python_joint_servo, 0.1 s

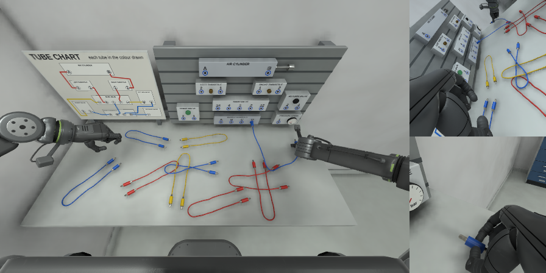R joints 67 65 -104 97 22 -63 162, 538 -418 32, 54 13 -83, 11 -99 -9, 2, tips 14 29 90, 15 48 92, 6 38 53, -8 35 48, -18 34 44. L joints 116 92 -126 120 112 -44 -50, 420 306 195, 16 -7 -98, -47 87 -14, 14, tips 14 -21 91, 14 -58 91, 5 -36 63, -8 -34 56, -18 -33 50. Torso joints 711. Base. Head 0 52. Camera 129 0 614, 62 0 -78, 0 -100 0
right.servo_j([1.178, 1.127, -1.818, 1.696, 0.392, -1.095, 2.826])
right.gripper.move(0.002)
right.move_thumb(0.014, 0.029, 0.090)
right.move_index(0.015, 0.048, 0.092)
right.move_middle(0.006, 0.038, 0.053)
right.move_ring(-0.008, 0.035, 0.048)
right.move_little(-0.018, 0.034, 0.044)
left.servo_j([2.023, 1.613, -2.190, 2.087, 1.960, -0.762, -0.864])
left.gripper.move(0.014)
left.move_thumb(0.014, -0.021, 0.091)
left.move_index(0.014, -0.058, 0.091)
left.move_middle(0.005, -0.036, 0.063)
left.move_ring(-0.008, -0.034, 0.056)
left.move_little(-0.018, -0.033, 0.050)
torso.move(0.711)
base.move(0.000, 0.000, 0.000)
head.move(-0.001, 0.900)

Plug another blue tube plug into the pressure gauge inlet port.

right.servo_j([1.200, 1.247, -1.756, 1.755, 0.581, -0.875, 2.778])
right.gripper.move(0.000)
right.move_thumb(0.016, 0.043, 0.083)
right.move_index(0.018, 0.035, 0.083)
right.move_middle(0.006, 0.038, 0.052)
right.move_ring(-0.009, 0.036, 0.047)
right.move_little(-0.018, 0.035, 0.043)
left.gripper.move(0.015)
left.move_thumb(0.014, -0.020, 0.091)
left.move_ring(-0.008, -0.034, 0.055)
head.move(-0.002, 0.897)
